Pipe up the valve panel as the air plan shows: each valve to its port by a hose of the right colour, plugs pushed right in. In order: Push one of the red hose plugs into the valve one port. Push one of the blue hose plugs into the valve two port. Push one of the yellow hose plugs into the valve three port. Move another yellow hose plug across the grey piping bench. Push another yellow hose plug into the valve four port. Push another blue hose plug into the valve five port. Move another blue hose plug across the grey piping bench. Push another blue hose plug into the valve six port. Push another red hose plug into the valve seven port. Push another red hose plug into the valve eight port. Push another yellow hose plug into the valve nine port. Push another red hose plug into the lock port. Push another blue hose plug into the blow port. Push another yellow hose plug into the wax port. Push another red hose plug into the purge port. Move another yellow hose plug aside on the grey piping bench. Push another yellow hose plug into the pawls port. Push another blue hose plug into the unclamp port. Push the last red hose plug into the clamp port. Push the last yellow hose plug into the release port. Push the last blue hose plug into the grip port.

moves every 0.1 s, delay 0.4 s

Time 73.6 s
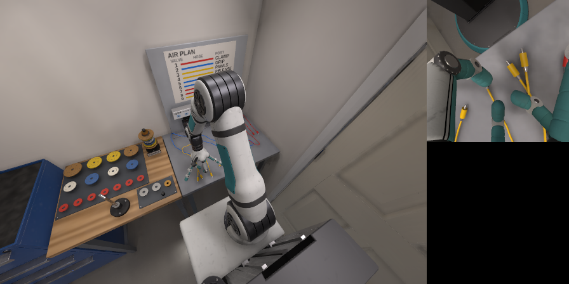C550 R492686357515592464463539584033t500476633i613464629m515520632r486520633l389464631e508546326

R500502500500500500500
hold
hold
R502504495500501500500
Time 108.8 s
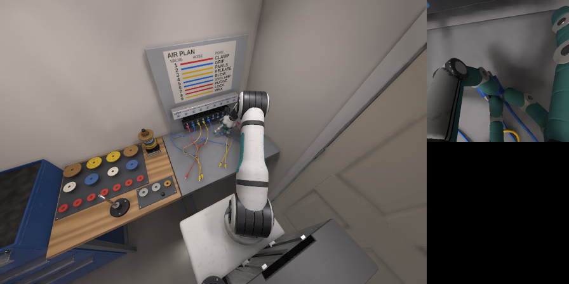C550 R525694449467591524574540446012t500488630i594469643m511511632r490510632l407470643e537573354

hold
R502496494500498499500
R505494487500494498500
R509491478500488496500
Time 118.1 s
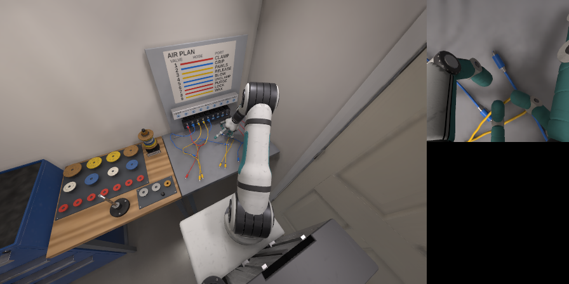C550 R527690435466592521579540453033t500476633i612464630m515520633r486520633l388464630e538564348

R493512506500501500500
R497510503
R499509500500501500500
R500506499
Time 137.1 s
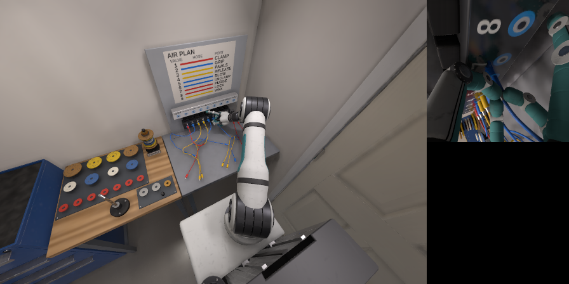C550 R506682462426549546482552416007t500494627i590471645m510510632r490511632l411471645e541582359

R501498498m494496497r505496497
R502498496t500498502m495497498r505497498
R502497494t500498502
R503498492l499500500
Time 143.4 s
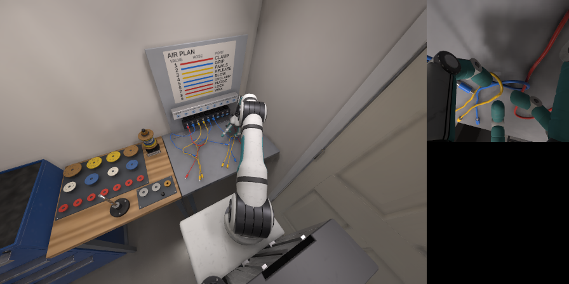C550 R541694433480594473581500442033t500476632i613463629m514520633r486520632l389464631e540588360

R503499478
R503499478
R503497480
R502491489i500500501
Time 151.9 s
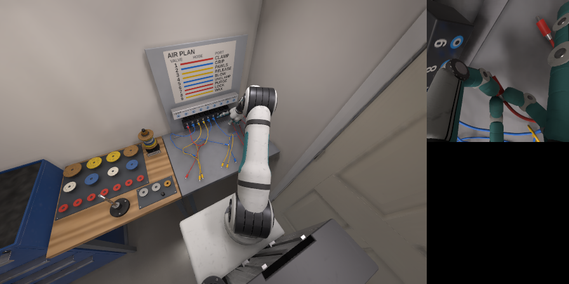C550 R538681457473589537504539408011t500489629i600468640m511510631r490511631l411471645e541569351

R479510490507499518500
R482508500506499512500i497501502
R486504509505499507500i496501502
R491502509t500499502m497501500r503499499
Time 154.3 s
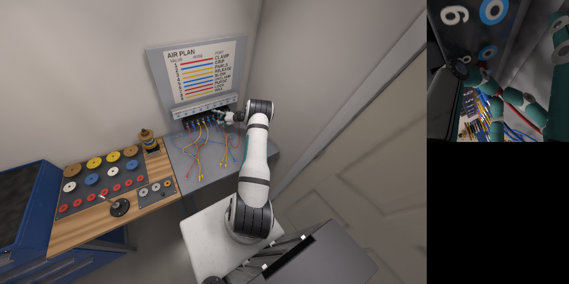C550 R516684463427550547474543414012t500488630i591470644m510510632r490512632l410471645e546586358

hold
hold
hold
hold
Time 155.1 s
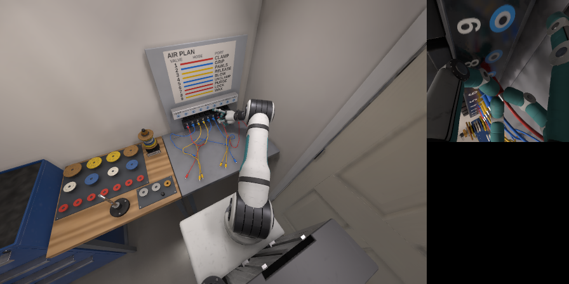C550 R517682464427550547474543414011t500489629i589471645m511510631r490512632l411471645e546586358

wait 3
Rt500501499m495498497r504496497
R499498501t500503498m494497496r505495496
R498498503t500503498
R497498505r505495496
R496498506
R495497507
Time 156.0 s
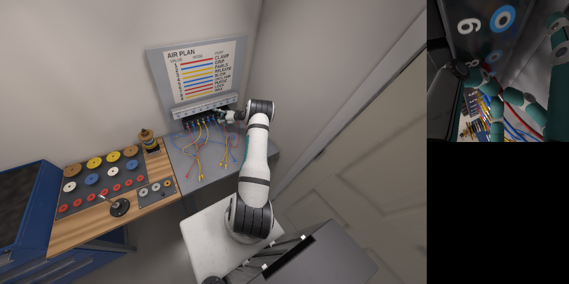C550 R517682464427550547474543414011t500490629i589471645m511509631r490512631l411471645e546586358

R495498507
R496498507t500501500m493497497r506494496
R496498507t500498502i501500499m495498499r504496498l499500500
Rt500495504i505499497m496500501r503497500l495498498
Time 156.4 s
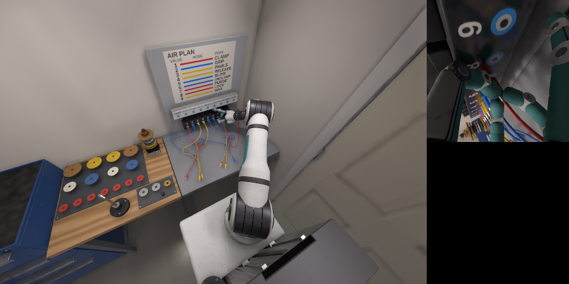C550 R516682466427550547474543414009t500492627i589471645m511509630r490512631l411471645e546587359

Ri509498495l492497496
Rt500496503i510497495m496499500l491497495
Ri507498496m496498499r504495498l491497495
Rt500497503i503499498r505495497l492497495
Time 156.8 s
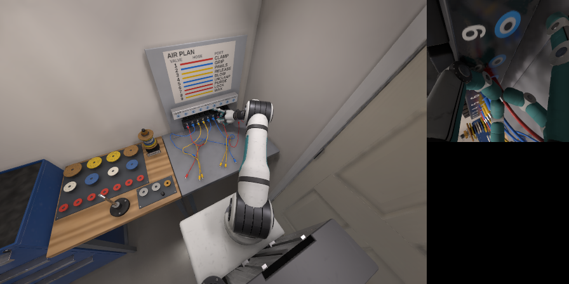C550 R516682467427549547474543414009t500493627i590471645m511510630r490513631l410471645e545587360

Rt500498502m496497499r505494496l494498496
Ri498500501m495496498l495498497
Rt500499501i497501502r506493495l496498497
Ri496501502l497499498
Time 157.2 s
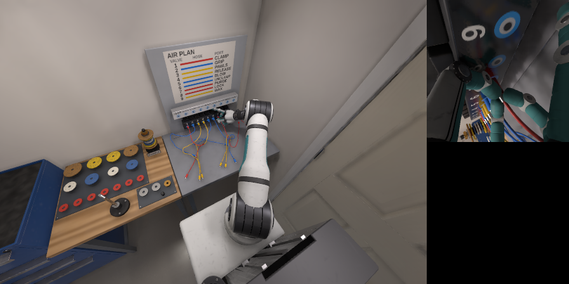C550 R516682467427549547474544414010t500493628i600468640m510511631r489514633l406470644e545587360

Rt500500501i496501502m495495497r507493494l499499499
Rt500500501i496501502m494495497r507492494l499499499
Rt500501500i497501502m494494497l500499500
Ri496501502m494494497l501500500
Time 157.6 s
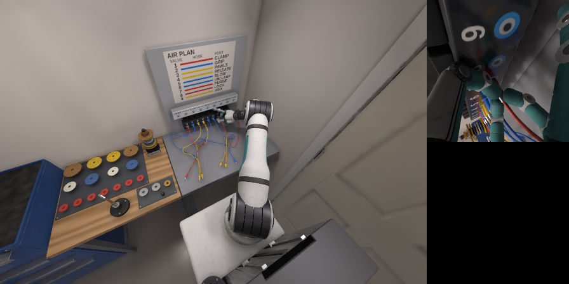C550 R516682467427550547474544414010t500493628i598468640m509511631r489513634l407470644e545587360

R497497504t500499501i496501502m495495498r507493495l502500501
R499497500t500497502m495496499r506494496l502500501
R500498498i498501501m495497499
R501498497i498501501m495498499r505495496l501500500
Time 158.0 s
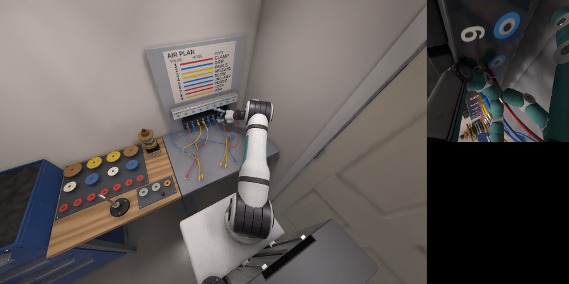C550 R516682467427550547474543414009t500494628i593470643m510510630r489513633l408471644e545587360

R502497495t500499501r505496497
R503497493t500499501i501500500m496499499r505497497l499500500
R503498492i502499499l498499499
R503498493i503499498l497499499
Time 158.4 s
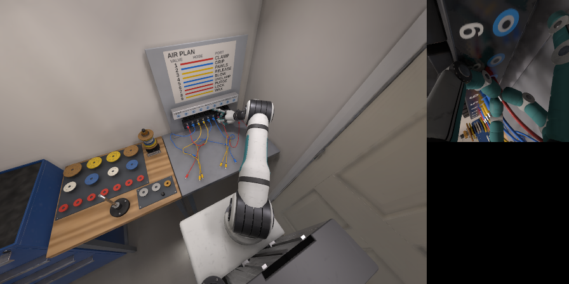C550 R517682465427550547474543414008t500492629i590471645m509508631r489511634l410471645e546586359

Ri503499498l497499498
Ri503499498m497500499l497499498
Ri503499499m497500499l497499498
Ri503499499
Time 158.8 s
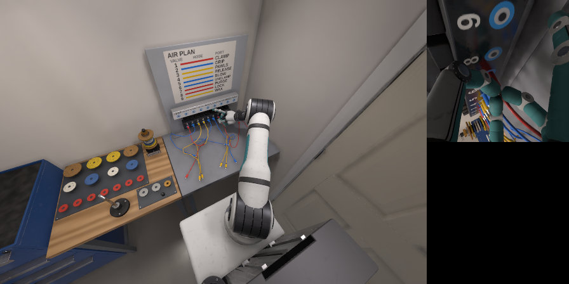C550 R518682463427549547474544414006t500491630i591470644m509508632r491509633l409470644e546584357

Rl498499499
Ri501500499
Rl498499499
Ri501500499
Rl498499499
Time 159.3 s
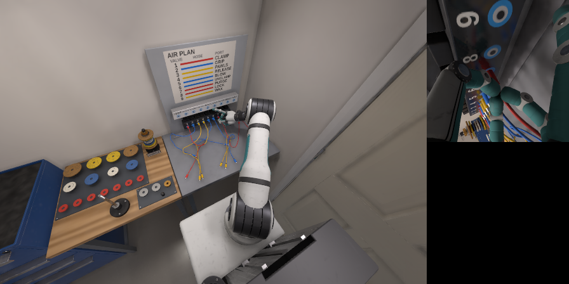C550 R518682463427549547474544414006t500491630i596469641m508507632r491509633l405469642e546584357

hold
hold
Rl498499498
hold
hold
Rl497499499
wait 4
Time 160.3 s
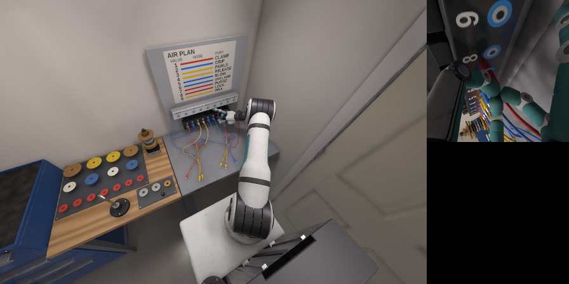C550 R518682463427550547474543414006t500491630i597469641m508507632r491509632l405469642e546584357

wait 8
R501498496t500499501i502499499m498501499r502500499l499500499
R503497494t500493502i508497495m501506500r499504500l496499498
R505495491t500487502i513496490m505511501r496509500l489496492
R507494489t500487501i513496490m506511501r495510500
R510493486m506509501l487495490
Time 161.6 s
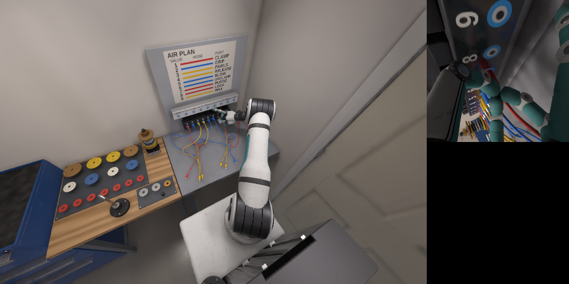C550 R518682462427550547474543414006t500491630i597469641m508507632r491509632l405469643e547584357

R513494482500499500500l489496491
R517494478499494495500m501502500
R521497475499488490500l496499496
R522504478499481485500l499500499
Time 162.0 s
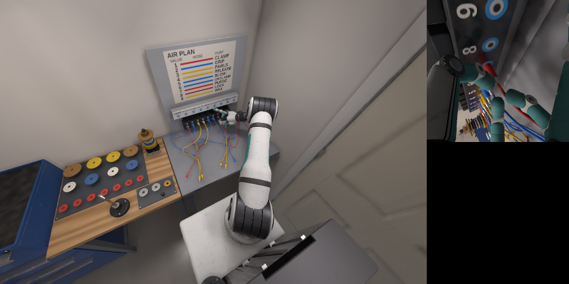C550 R520680459427549547474544414027t500478632i610464631m513517632r488517632l396466637e548580355

R521512483499476480500m500499500
R519514486499474478500
R518513486498473477500
R518511485497473476500
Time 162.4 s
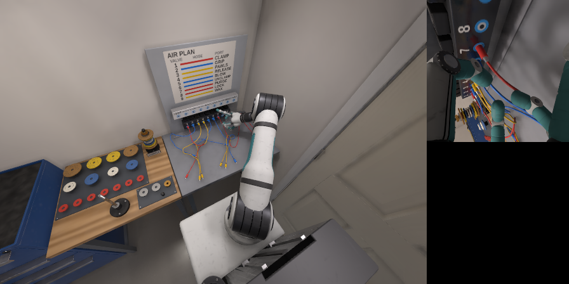C550 R528679449427557537489545411033t500476632i613463629m515520633r486519632l388463630e552576353

R517509485496474475500
R517509485495476476500
R516509485495479478500
R515509487495483482500
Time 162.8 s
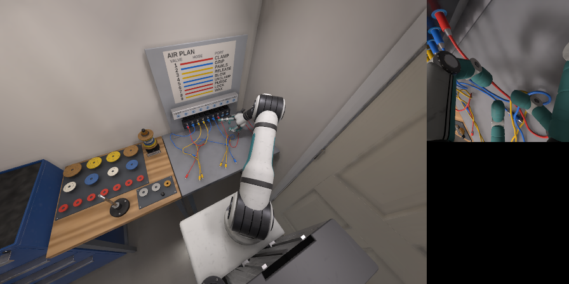C550 R536685442438577512532540414033t500476632i613463629m515520633r486519632l387463629e551579354

R512509489495487487500
R508510493496492491500
R504510496498495494500
R501508498
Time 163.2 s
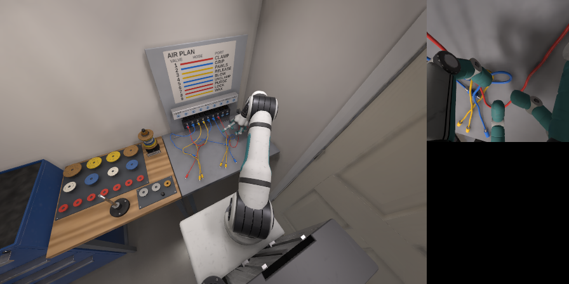C550 R545691434471595487573513433032t500476632i613463629m515520633r486519632l387463629e545581356

R499505500
hold
R500502498499500500500
R501501496
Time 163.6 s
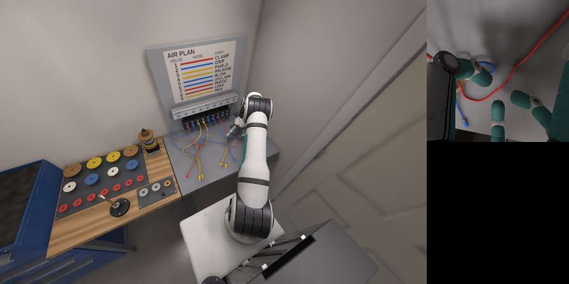C550 R549696432484597479581501442032t500476632i613463629m515520633r486519632l387463629e543584358

R503500493
R506500489
R509500485
R512500481
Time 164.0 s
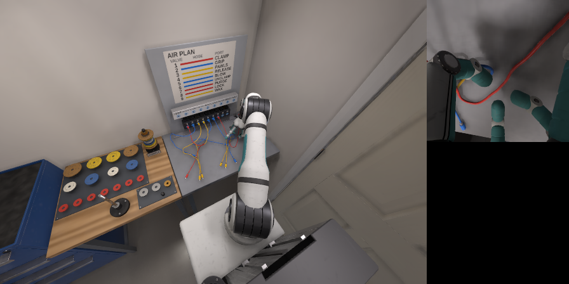C550 R549697432485597480581500442032t500476632i613463629m515520633r486519632l387463629e543584358

R513499479i497502503
R513499478i496503504
R513500479
R514500479i496503504
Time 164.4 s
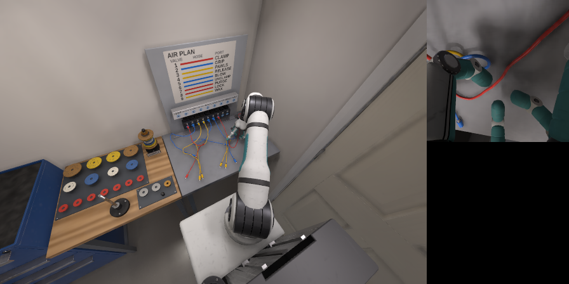C550 R552697427485597480581501442032t500476632i615462627m515520633r486519632l387463629e545579356

R514500478
R512500478
R510500477i496503505
R509500477
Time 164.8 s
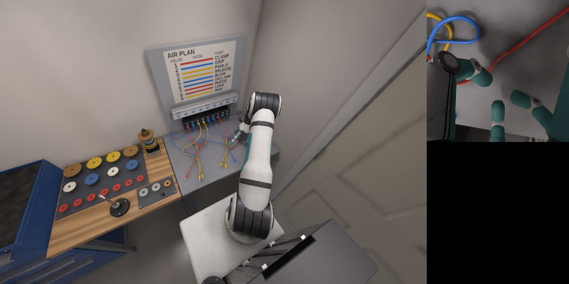C550 R557697419485597480581501442032t500476632i614462627m515520633r486519632l387463629e547575353

R510500477i495503505
R510500477
R510500476i494504505
R510500477i494504506
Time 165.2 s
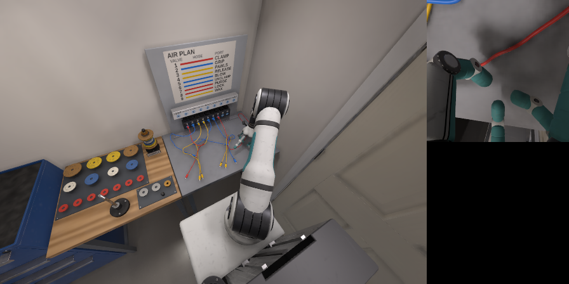C550 R563697409485597480581501442032t500476632i615463627m515520633r486519632l387463629e550568348

R509500477
R506500478
R504500479
R503500479
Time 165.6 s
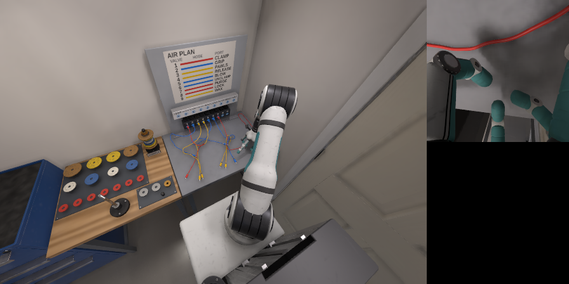C550 R567697400485597480581501442032t500476632i613463628m515520633r486519632l387463629e552564344

R502500479
R502500479
R502501479
R500501477i494502505
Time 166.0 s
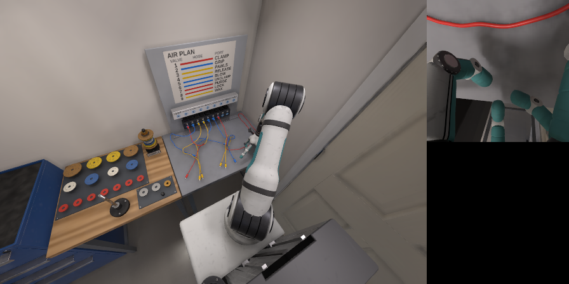C550 R570697391485597480581501442032t500476632i613464629m515520633r486519632l387463629e554560340

R497500475
R496500475
R496499477
R497494485
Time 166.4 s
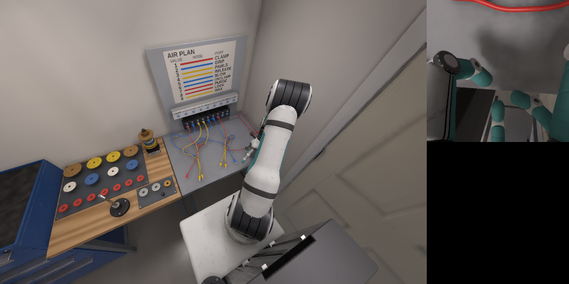C550 R570697381485597480581501442032t500476632i613464629m515520633r486519632l387463629e554555336

R499488494i495502505
R500483499i499500502
R500483500i503499497
R500489500i504498496
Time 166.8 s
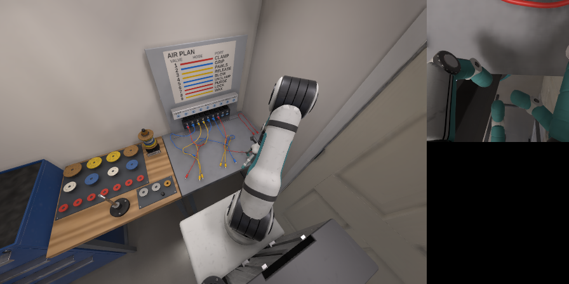C550 R569696371485597480581501442032t500476632i611464630m515520633r486519632l387463629e553551331

hold
Ri502499498
R500499499i504499496
R500498500
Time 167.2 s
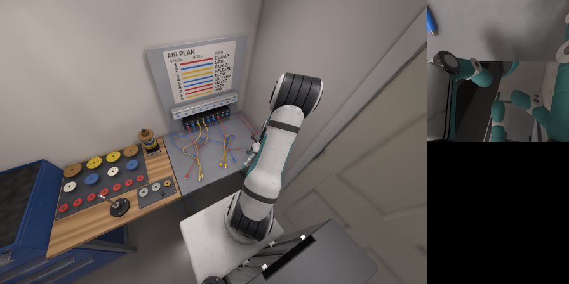C550 R569690371485597479581500442032t500476632i609465633m515520633r486519632l387463629e552548328

R500497505501500500500
R500495512502499499500
R500492524502499499500i502499497
R501490535502499499500
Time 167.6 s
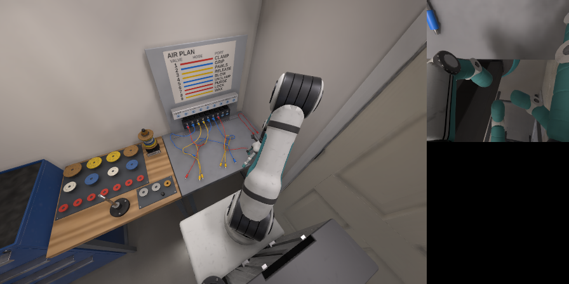C550 R569690371484596479581500442032t500476632i610465632m515520633r486519632l387463629e552548328

R502491544
R501494551i502499498
R501501553499501501500i502499498
R502507551498501501500
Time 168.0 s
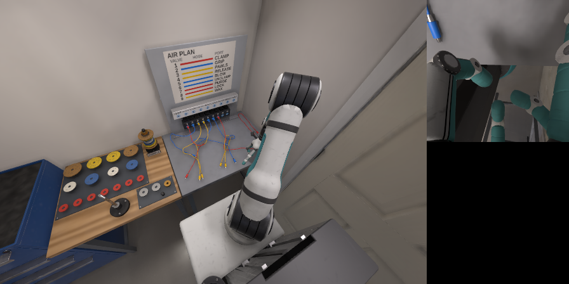C550 R569687379486597481582501443032t500476632i609465632m515520633r486519632l387463629e551550331

R502512545499501501500
R501514538
R500513528
R500512520
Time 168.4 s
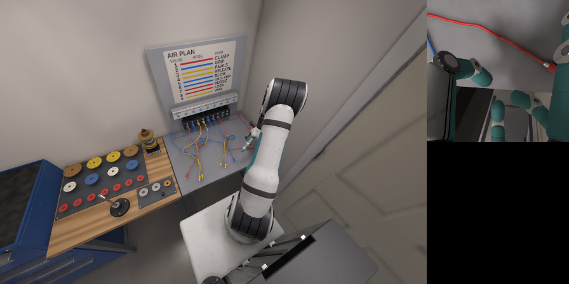C550 R570686399486597480582500442032t500476632i608465634m515520633r486519632l387463629e552558340

R500511513
R499510508
R499508504500500500500
R499505501i503499497
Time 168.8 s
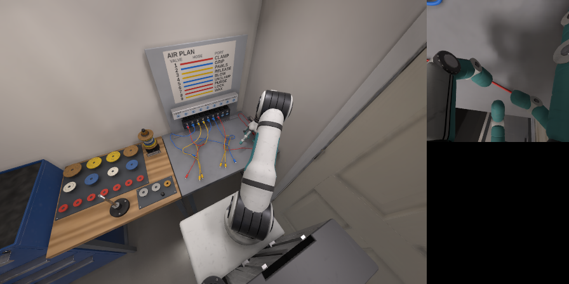C550 R571692417484596479581500442032t500476632i608465634m515520633r486519632l387463629e553576351

R499504499i504499496
hold
R497502497i505498495
R494502495i505498494
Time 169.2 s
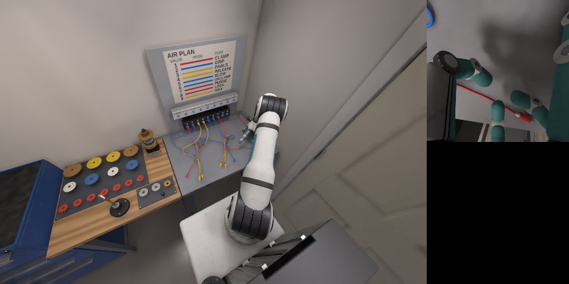C550 R571696422485597479581500442032t500476632i608465634m515520633r486519632l387463629e554580354

R490501494i505497493
R487500492i505496493
R483500490i505497493
R482499490i504498494
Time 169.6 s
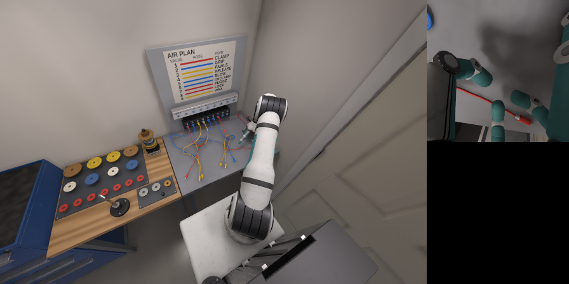C550 R571697422485597480581501441032t500476632i610465632m515520633r486519632l387463629e553579354

R489493492i503498495
R497485497i500500499
R500482499i499500501
R500483499
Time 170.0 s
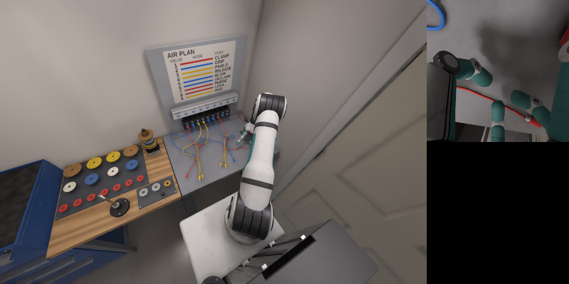C550 R565697419485597480581500442032t500476632i614463628m515520633r486519632l387463629e550576353

R500489499i501500499
R499496498i503500498
hold
Ri502500498
